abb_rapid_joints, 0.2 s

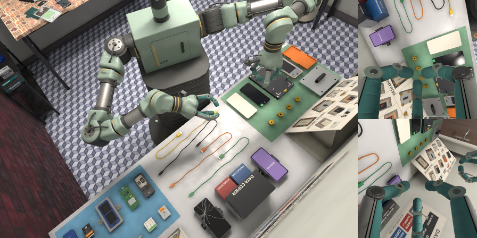R joints 73 33 -70 132 77 -58 51, 407 80 1016, 22 85 -47, 27 41 87, 33, tips 0 -24 146, 21 12 146, -21 12 146. L joints 126 69 -98 127 143 -109 126, 386 297 1065, 23 -12 -97, -84 -52 -13, 17, tips 0 16 133, 14 -8 133, -14 -8 133. Torso joints 309. Base. Camera 871 -105 1873, -49 4 -87, 30 95 -12
T_ROB_R: MoveAbsJ [73.3,32.9,-70.4,132.3,77.2,-57.6,51.1], vmax, fine, tool0;
T_ROB_R: g_MoveTo 32.8;
T_ROB_R: Set_thumb [0.0,-24.2,146.4];
T_ROB_R: Set_index [21.2,12.3,146.2];
T_ROB_R: Set_middle [-21.2,12.3,146.2];
T_ROB_L: MoveAbsJ [126.0,68.7,-98.2,127.4,142.8,-108.5,125.6], vmax, fine, tool0;
T_ROB_L: g_MoveTo 16.6;
T_ROB_L: Set_thumb [0.0,16.3,132.5];
T_ROB_L: Set_index [14.1,-8.1,132.7];
T_ROB_L: Set_middle [-14.2,-8.0,132.8];
Set_torso [308.8];
Set_base [0.0,0.0,0.0];

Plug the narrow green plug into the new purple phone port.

T_ROB_R: MoveAbsJ [77.5,30.7,-74.3,133.0,82.0,-67.6,56.6], vmax, fine, tool0;
T_ROB_R: g_MoveTo 33.5;
T_ROB_R: Set_thumb [0.0,-24.0,146.0];
T_ROB_R: Set_index [21.4,12.5,146.3];
T_ROB_R: Set_middle [-21.4,12.5,146.3];
T_ROB_L: MoveAbsJ [125.8,68.8,-98.2,127.6,142.6,-108.3,125.5], vmax, fine, tool0;
T_ROB_L: g_MoveTo 16.8;
T_ROB_L: Set_thumb [0.0,16.2,132.5];
T_ROB_L: Set_index [14.3,-8.1,132.8];
T_ROB_L: Set_middle [-14.4,-8.1,132.9];
Set_torso [310.2];
